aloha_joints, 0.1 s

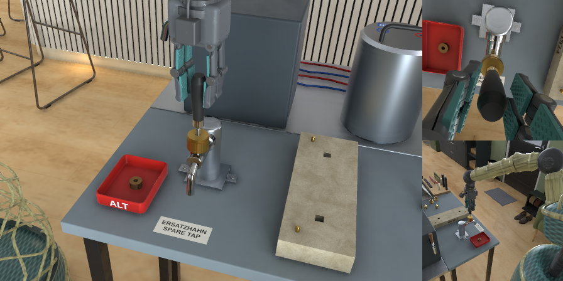R joints 156 0 18 97 -9 -60 123, 722 -60 246, 1 0 -100, 98 -21 1, 36. Torso joints 432. Camera 858 -672 595, -15 80 -59, 98 20 3
[2.726, 0.000, 0.319, 1.693, -0.152, -1.051, 2.152, 0.32, 0.432]

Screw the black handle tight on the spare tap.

[2.685, 0.099, 0.424, 1.689, -0.307, -1.084, 1.799, 0.32, 0.432]
